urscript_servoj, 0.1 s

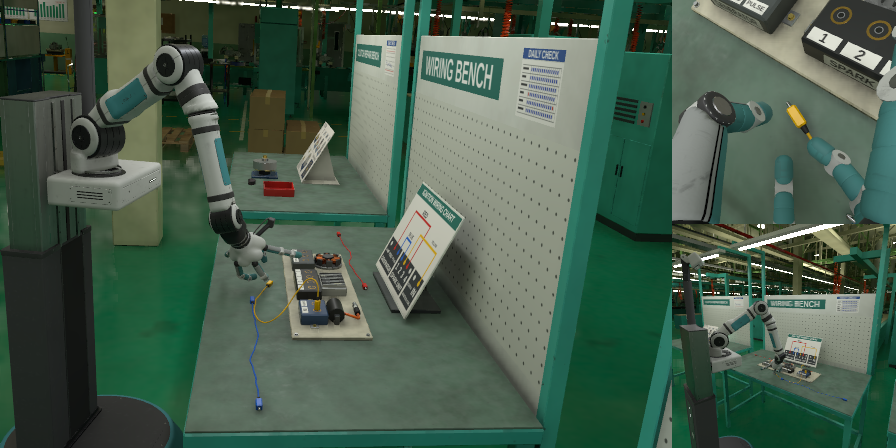R joints 21 47 116 74 45 10, 535 5 882, 26 63 -73, -6 -74 -67, 44, tips 0 -30 147, 113 -37 129, 18 24 146, -18 24 146, -113 -37 129. Torso joints 763. Base. Camera 895 -1758 1531, -8 96 -27, 99 10 6
servoj([0.3599, 0.8188, 2.0327, 1.2988, 0.7887, 0.1829])
rq_move(184)
set_thumb([0.000, -0.030, 0.147])
set_index([0.113, -0.037, 0.129])
set_middle([0.018, 0.024, 0.146])
set_ring([-0.018, 0.024, 0.146])
set_little([-0.113, -0.037, 0.129])
set_torso([0.763])
set_base([0.000, 0.000, 0.0000])

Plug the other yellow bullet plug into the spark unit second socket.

servoj([0.3516, 0.8214, 2.0306, 1.3063, 0.7861, 0.1816])
set_middle([0.018, 0.025, 0.146])
set_ring([-0.017, 0.024, 0.146])
